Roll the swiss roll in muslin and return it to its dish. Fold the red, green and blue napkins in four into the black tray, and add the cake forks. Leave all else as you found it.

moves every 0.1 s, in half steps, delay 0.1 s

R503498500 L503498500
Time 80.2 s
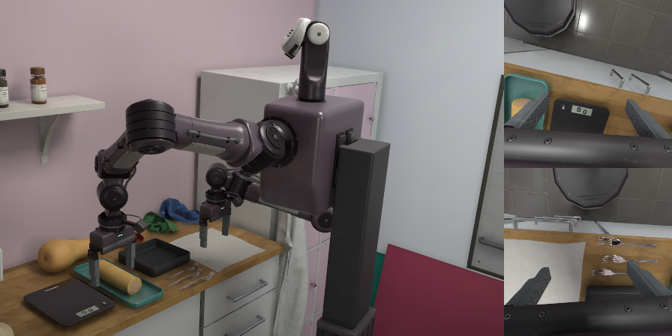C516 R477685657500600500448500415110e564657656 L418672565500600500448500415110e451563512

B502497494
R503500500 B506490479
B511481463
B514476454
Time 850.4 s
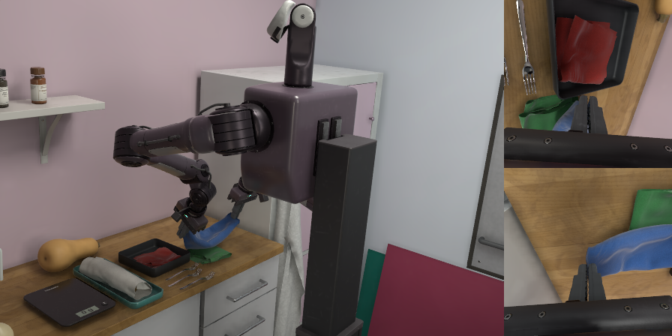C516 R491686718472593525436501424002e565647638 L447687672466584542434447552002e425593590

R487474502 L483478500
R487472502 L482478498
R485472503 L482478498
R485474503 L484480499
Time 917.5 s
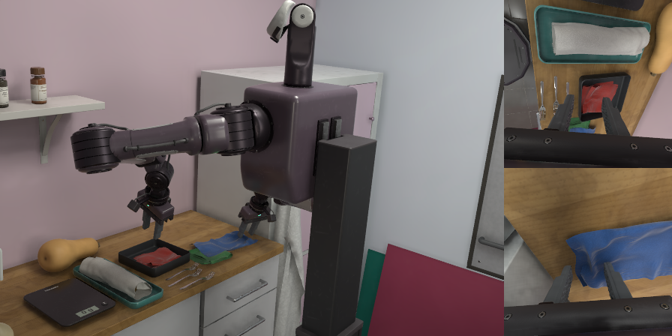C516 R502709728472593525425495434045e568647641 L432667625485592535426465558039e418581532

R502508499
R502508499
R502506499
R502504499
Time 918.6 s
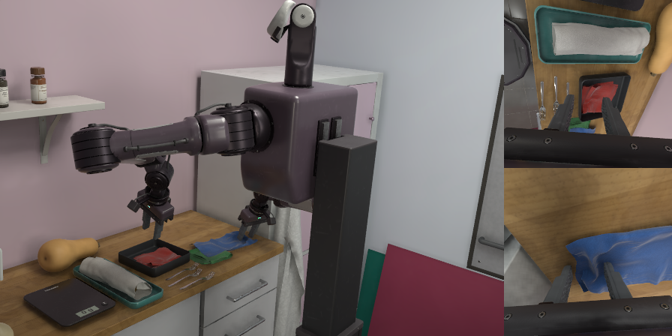C516 R502711728472593525425496434045e569647642 L432667624485592535426465558039e418581532

hold
hold
R498506497500500503495
hold
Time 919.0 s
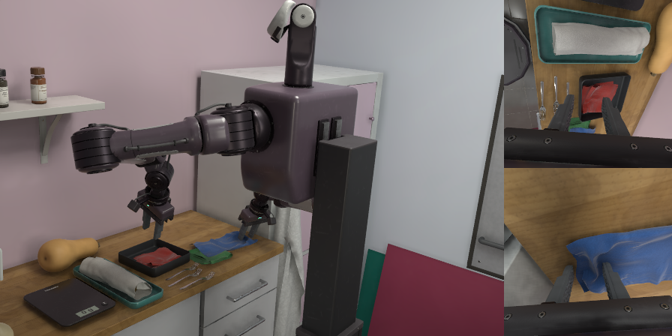C516 R503711728472593525425496434041e569647642 L432667625485592535426465558039e418581532

R495506493498500501495
hold
R494506492498498501493
R493506490
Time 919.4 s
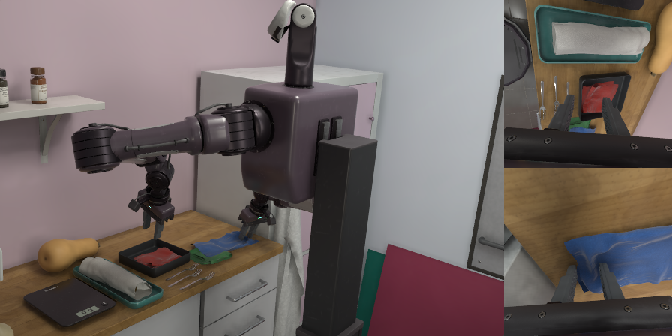C516 R503711728472593526424496435032e570647642 L432667625484592535426465558039e418581532

R494506492498500501497
R494506492
R498506494498500501495
R498506494
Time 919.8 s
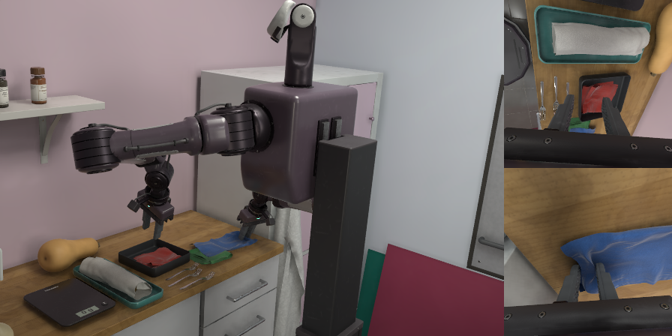C516 R501711727472592526425495434022e569647642 L432667624485592535426465558039e418581532

R498506494499500498495
R498506494
R499506496500500500496
R498506494
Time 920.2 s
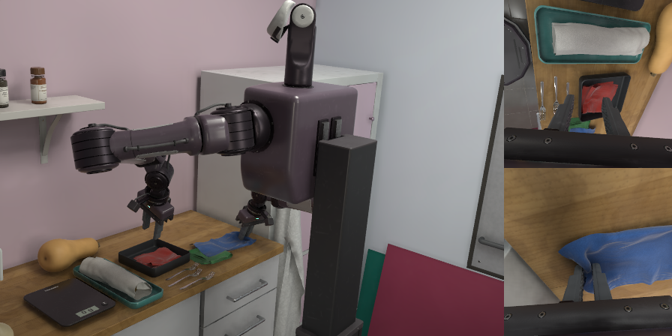C516 R500711726472593525425495434012e569647642 L432667624485592535426465558039e418581532

R498506494498500501497
hold
R499506496499500498497
R498506494
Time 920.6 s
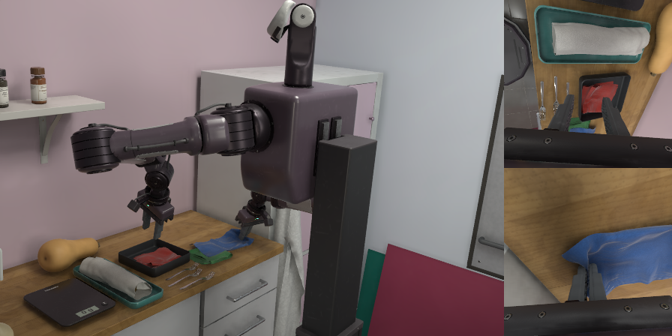C516 R499711726471592525425494434003e569647641 L432667624485592535426465558039e418581532

hold
R502506496500498500504
R502506496
hold
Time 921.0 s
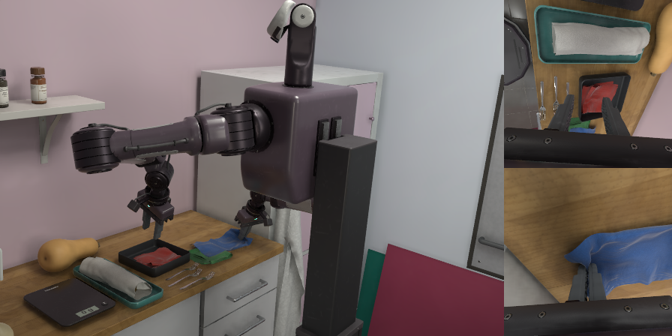C516 R499711725471592526425495434003e570647641 L432667625485592535426465558039e418581532

R502506496497500500500
hold
R502504496
R502502496
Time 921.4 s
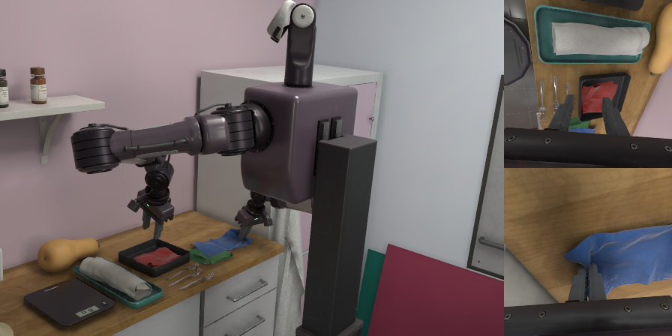C516 R499711725471592525425495434003e569647641 L432667625485592535426465558039e418581532

R503500498
R502498499
R502496499
hold
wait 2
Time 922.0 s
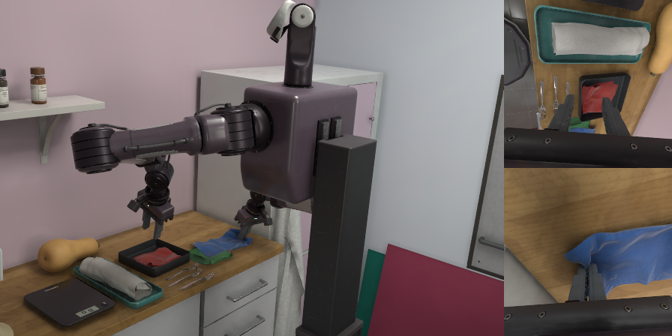C516 R499711725472593525425495434003e569647641 L432667625485592535426465558039e418581532

R502496499
R502492499
R500490497499500498500
R499486496497500495500
R499482496497500495500
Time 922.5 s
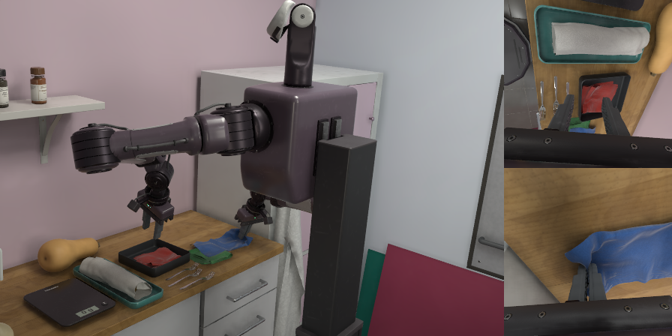C516 R499709725473593524425495434003e568647641 L432667625485592535426465558039e418581532

R499480496497498495500
R499480496497498495500
R500482497497500495500
R500486497497500495500
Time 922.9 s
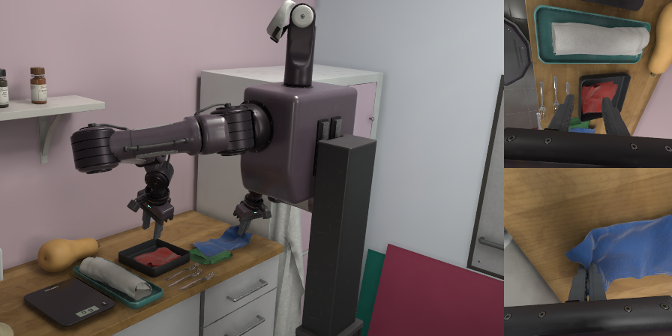C516 R498705724476595521426496433003e567647641 L432667625485592535426465558039e418581532

R500490497
R500492497499498498500
R502496499
hold
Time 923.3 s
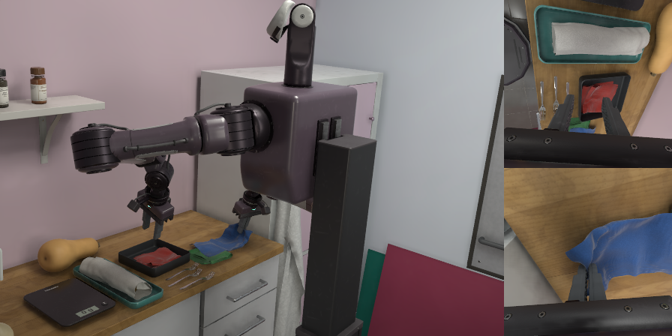C516 R498703723478596520426497433003e565647642 L432667625485592535426465558039e418581532

hold
hold
R500496497
R498492494502500499500
R494488492503502498500
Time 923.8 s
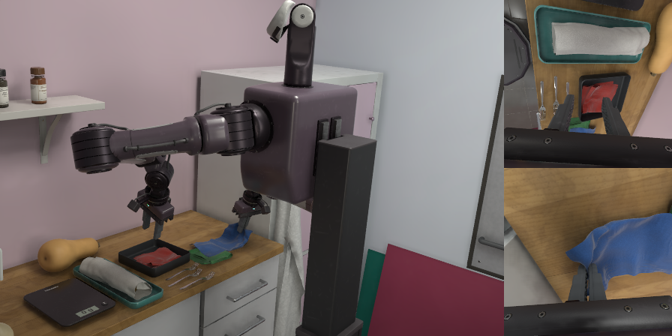C516 R498703723478596520426497433003e565647642 L432667625485592535426465558039e418581532

R493484490504502495500
R490480485505500494500
R486478483505500494500
R486478483505500494500
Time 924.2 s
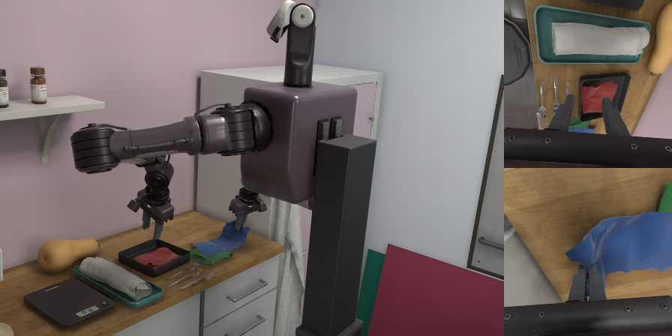C516 R495699720482596523426502433003e569647644 L432667625485592535426465558039e418581532

R483476483507500493500
R483480480507500493500
R485482481505502494500
R483486483505502494500
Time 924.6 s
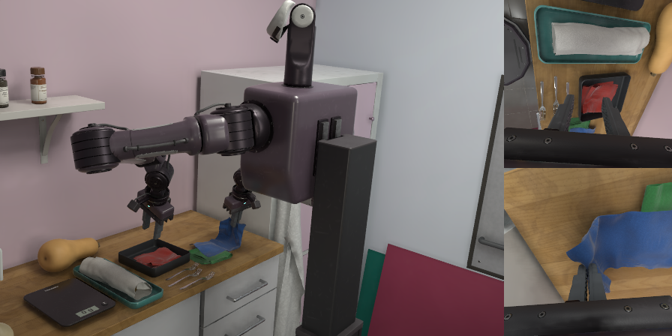C516 R491694716487595528426510434003e573646650 L432667625485592535426465558039e418581532

R486490483505500494500
R487494485505500494500
R487496485505500494500
R486498483505500494500
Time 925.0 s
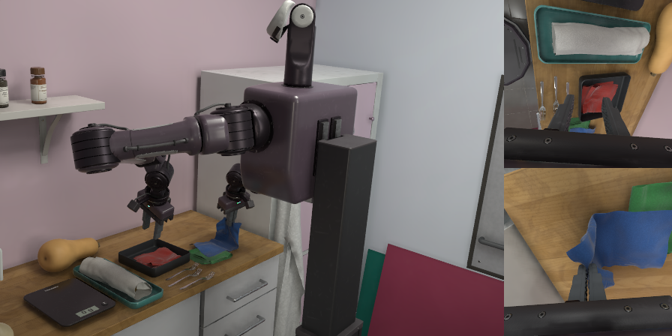C516 R488693713492594532426516435003e575644658 L432667625485592535426465558039e418581532

R487498485504500495500
R489498484504500495500
R486498483505502494500
R486498483505502494500
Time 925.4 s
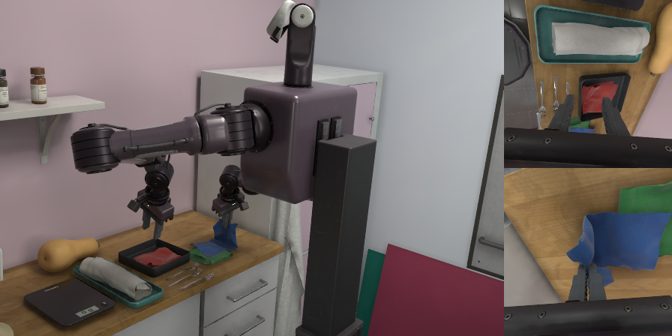C516 R484693709497593535426522436003e574643664 L432667625485592535426465558039e418581532

R487498485504500495500
R489498484503500493500
R487498485505500494500
R487498485505500494500
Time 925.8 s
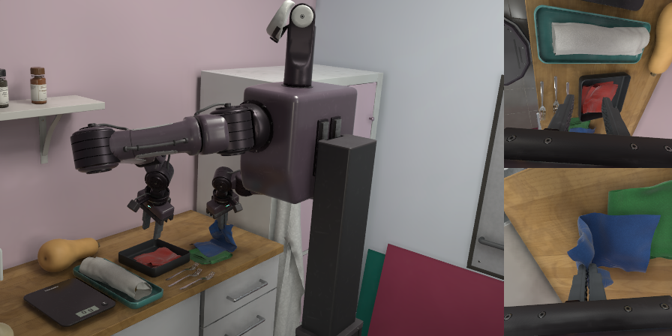C516 R481692706502592539427528437003e570641670 L432667625485592535426465558039e418581532

R490500485504500495500
R490500485504500495500
R487502485505502494500
R487506485505502494500
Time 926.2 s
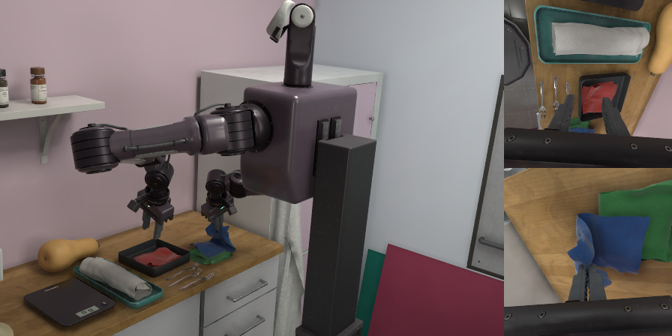C516 R478693703507590543428534439003e565640675 L432667625485592535426465558039e418581532

R487510485504500495500
R490512485504500495500
R491512487505500494500
R491514487505500494500
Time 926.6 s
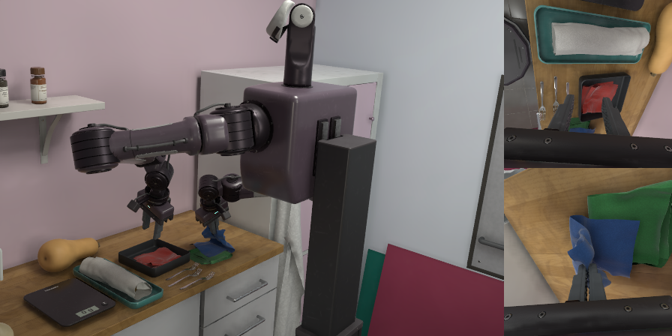C516 R475695700510588546430539440003e561639676 L432667625485592535426465558039e418581532

R490514490505500497500
R490514490505502497500
R493514490504502495500
R496512491504500495500
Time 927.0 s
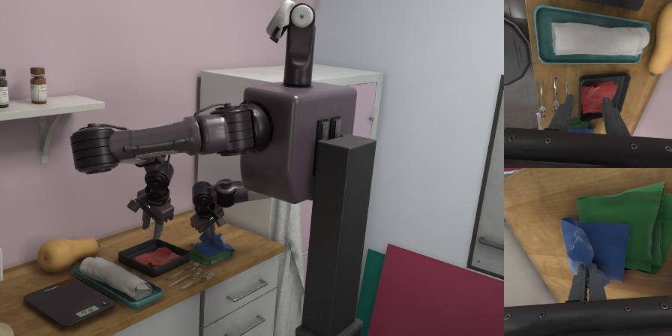C516 R472699697515586549431544443003e554638678 L432667625485592535426465558039e418581532

R496512491505500497500
R495510493505500497500
R495512493502500496500
R497512495502500496500
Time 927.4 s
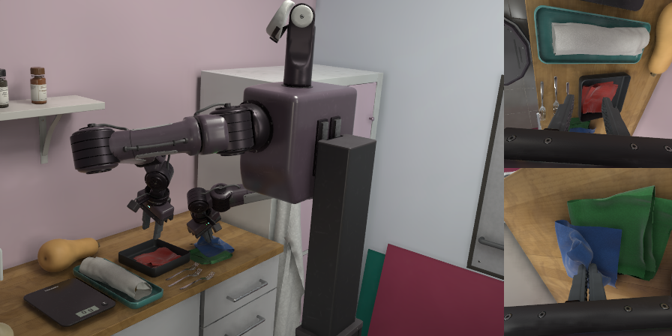C516 R471701696517584552432548444003e550638678 L432667624485592535426465558039e418581532

R499508496503500498500
R499506496503500498500
R500504497
hold
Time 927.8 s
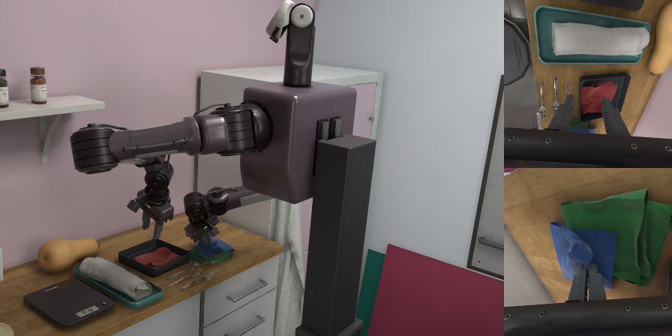C516 R470704695519582554433551445003e547637677 L432667624485592535426465558039e418581532

hold
R504500499500500500510
R503500500500500500504
R503498500500500500506
R503498500
R506498501500500500504
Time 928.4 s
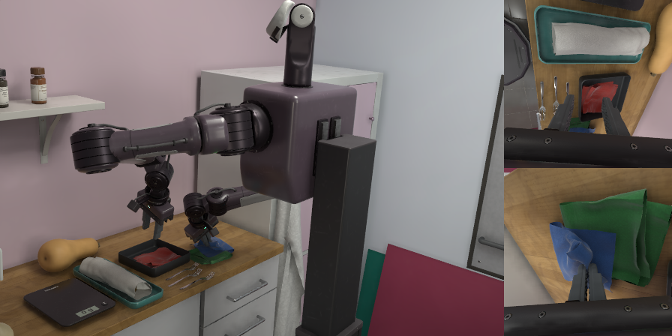C516 R470704695519582553433551445009e547637677 L432667624485592535426465558039e418581532

R507498503
R506498501500500500504
hold
R503498500
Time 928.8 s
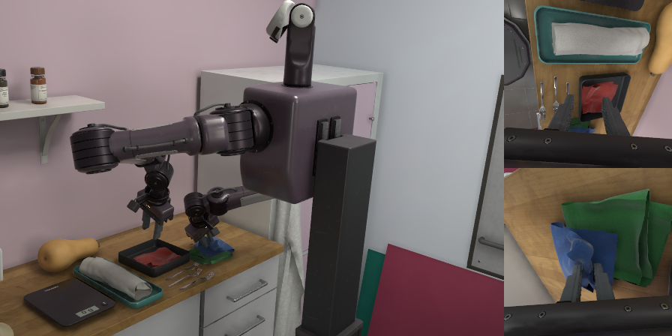C516 R470704695519582553434551445017e548637677 L432667624485592535426465558039e418581532

hold
R502498499
R499498496
R496498491
R494498485
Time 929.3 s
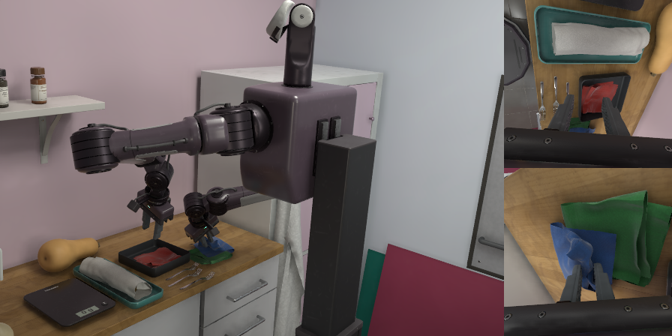C516 R470703694519582553434551445017e547637677 L432667625485592535426465558039e418581532

R492498481
R491498480
R491496480
R492496481
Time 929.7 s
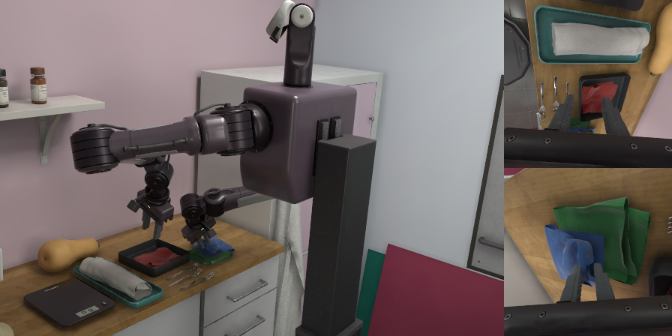C516 R467703690519582554434551445017e545637676 L432667624485592535426465558039e418581532

R493494483
R491494484
R491492484
R495492486
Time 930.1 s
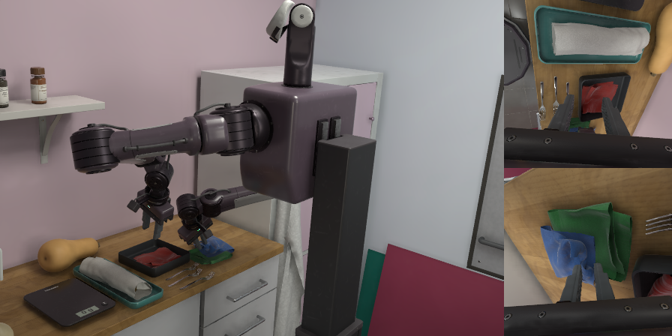C516 R465702686519582553434551445017e542637674 L432667624485592535426465558039e418581532

R498490490500500500503
R501484492
R503478493498498501504
R505474494497496502500
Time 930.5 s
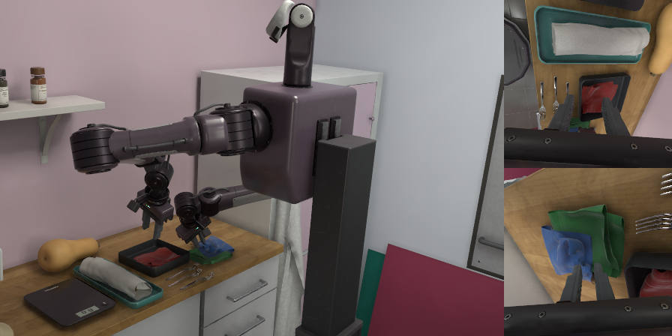C516 R464699684519582553434551445018e541637674 L432667624485592535426465558039e418581532

R505468494495494503500
R504464492495492503500
R507462493495492503504 L503498500
R507466493495492503500
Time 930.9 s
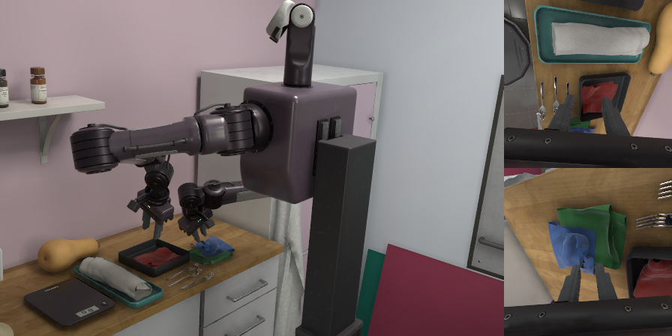C516 R465691682514585551436547439025e545638675 L432667625485592535426465558039e418581532

R507470493494490502503
R509474496492488503500
R515476497491486501503
R520478501490482500500
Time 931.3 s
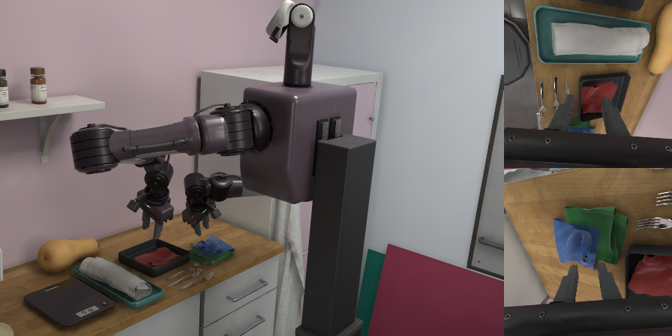C516 R466686681508588547440542432031e549639675 L431667625485592535426465558039e418581532

R523478506490478500503
R527480508490478500500
R530480508490478500503
R527484508490478500500
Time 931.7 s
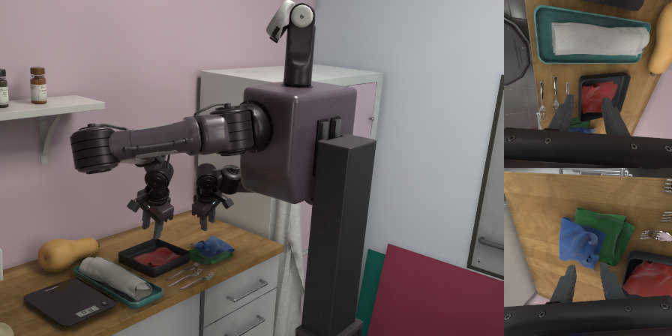C516 R471681682502591541452537420037e558641673 L432667625485592535426465558039e418581532

R525486507492480499503
R519490506493486497500
R513492505496490498500
hold
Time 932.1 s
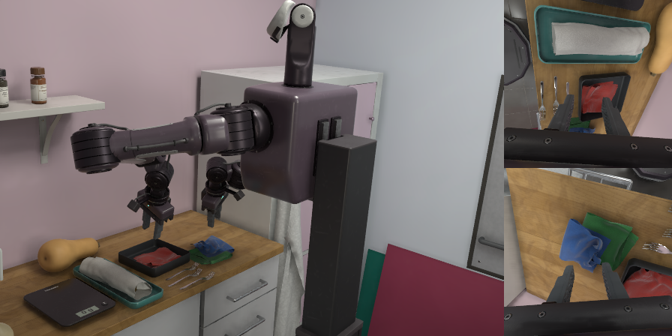C516 R475679684497594535464532412040e566643667 L432667625485592535426465558039e418581532

hold
hold
R504500502500498500500
R505502504500494500500e499504488
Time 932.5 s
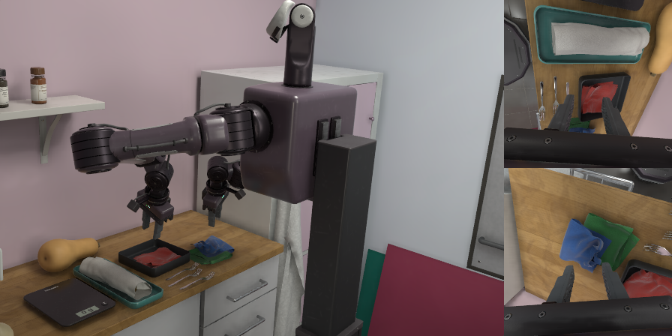C516 R475678684497594535465532412040e566643667 L432667625485592535426465558039e418581532

R505504507502488499500e501504487
R504506509502484499497
R505508514503480498500
R506510515505476497500
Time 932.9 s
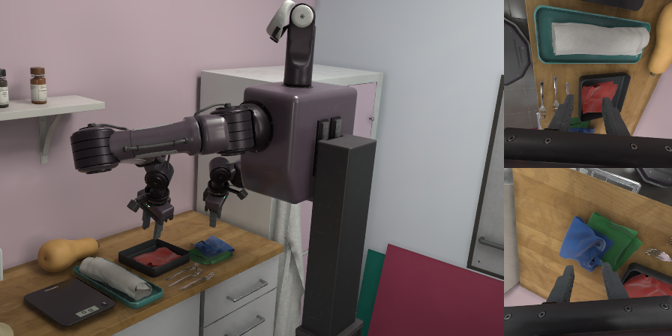C516 R476680686495593535475533409040e568643665 L432667625485592535426465558039e418581532

R504512517505474497500
R504512517504472495500
R505512518504470495500
R504514519505468497500
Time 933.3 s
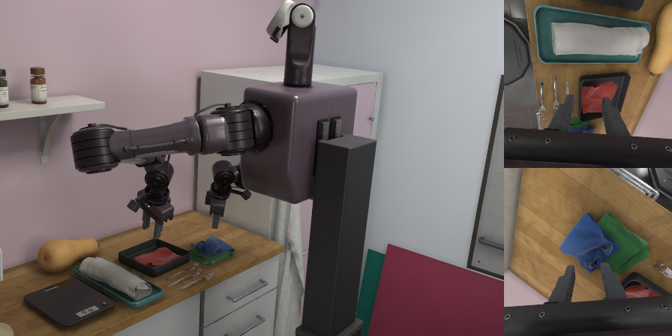C516 R476683690490592537496537407037e570643666 L432667625485592535426465558039e418581532

R503514518505470497500
R504514517505470497500
R504514512505472497497
R502512510505474497500
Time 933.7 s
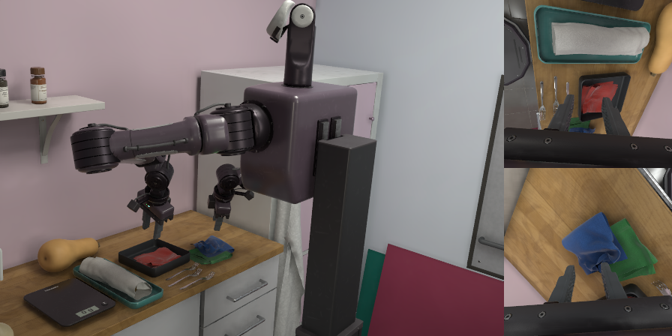C516 R476686693484591538518540410037e574641669 L432667625485592535426465558039e418581532

R500512510504474495497
R501512509501476494500
R501512509501476492500
R502512506500474490500
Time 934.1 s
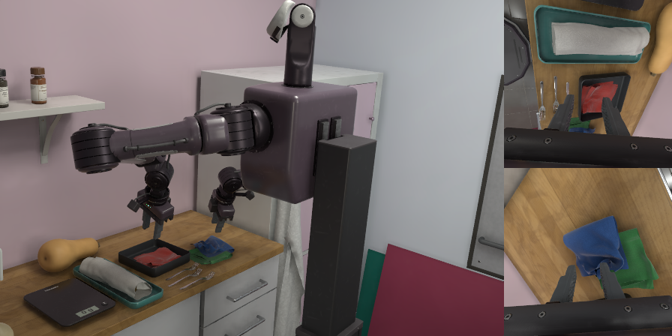C516 R476689696481591536539540418034e575640671 L432667625485592535426465558039e418581532

R502512506500472490500
R502514506501472487500
R502514506500474486500
R502514506499476484500
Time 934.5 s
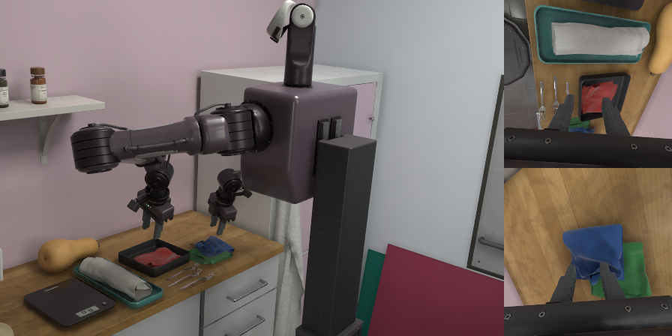C516 R476692697482593533558537427034e573641670 L432667625485592535426465558039e418581532

R503514505499476484500
R503514505499478484500
R503514505497482485500
R503514505497486485500
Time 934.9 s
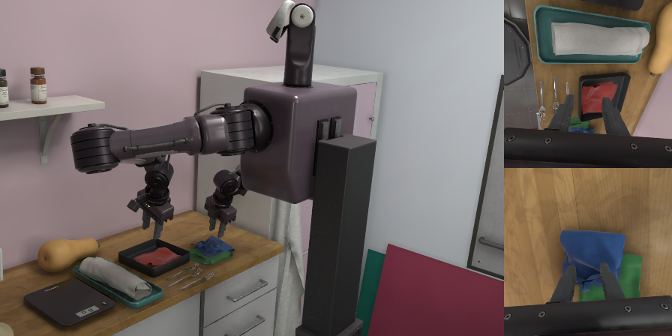C516 R476696699489595529573527438034e568642668 L432667625485592535426465558039e418581532

R504516502497488485500
R501514502496492488500
R501514502496496491500
R503516500496498491500
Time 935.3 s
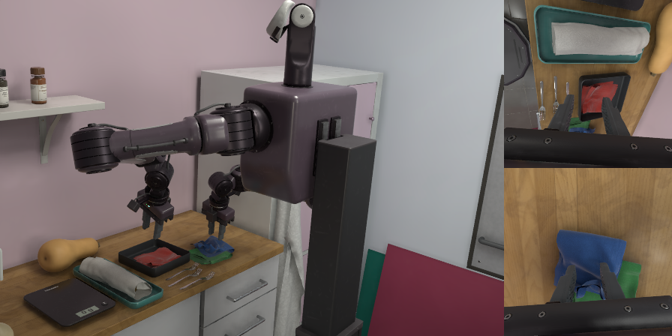C516 R476700699497597525581517444034e560644665 L432667625485592535426465558039e418581532

R504516499496498491500
R502516499496498491500
R500516497496498491500
R499514496497500492500
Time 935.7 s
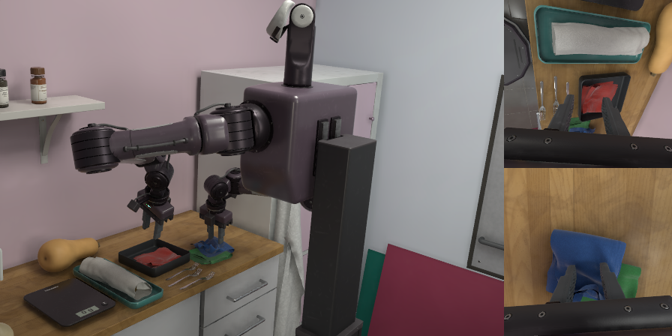C516 R476704699504598522583509444034e556643665 L432667625485592535426465558039e418581532

R500512497498500494500
R500510497498500497497
R498506494
R497504492
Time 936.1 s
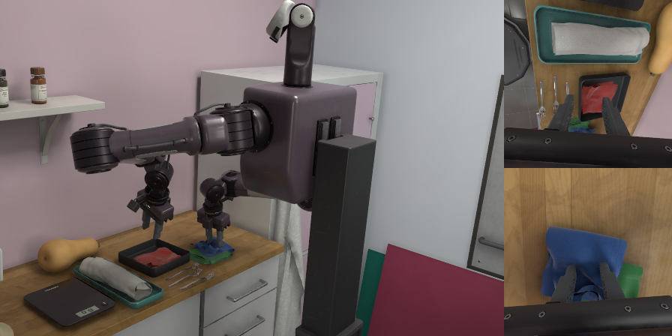C516 R476706699507598520583505444034e553643665 L432667625485592535426465558039e418581532

R496502491
R495502489500500500503
R491502487
R491500487500500500505
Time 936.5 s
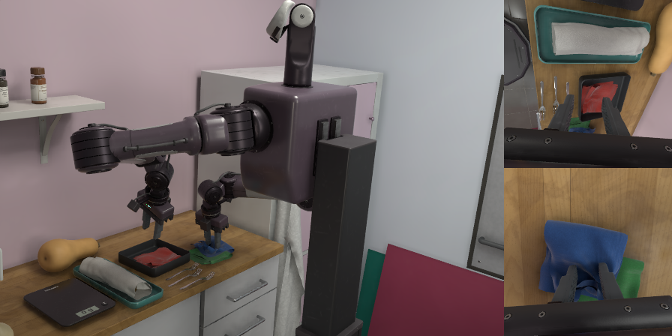C516 R474707696507598520583505444031e553643666 L432667625485592535426465558039e418581532

R491500487
R491500487500500500507
R492500486
R494500487
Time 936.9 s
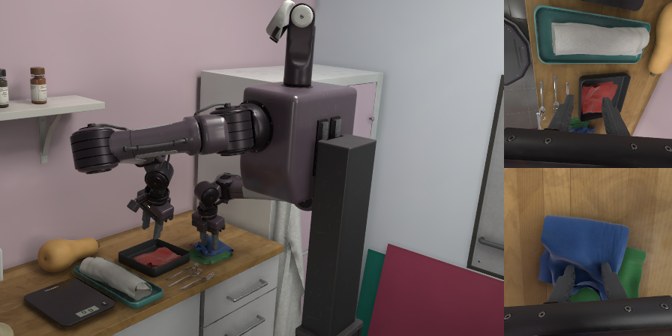C516 R471707693508598520583505444038e551643665 L432667625485592535426465558039e418581532

R492500489
R492500489500500500504
R492500486
R492500486
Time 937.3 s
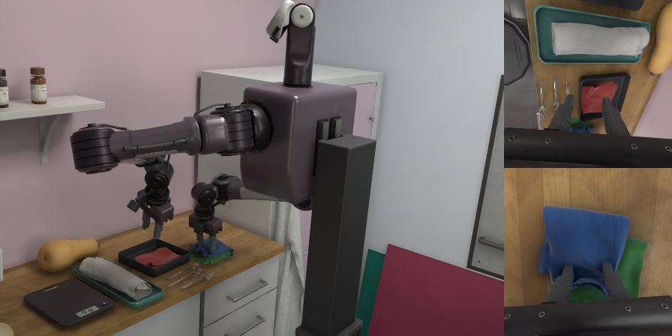C516 R469708691508598520583505444042e549643665 L432667625485592535426465558039e418581532

R491498487
R491498487501500502504
R492500489
R495500489
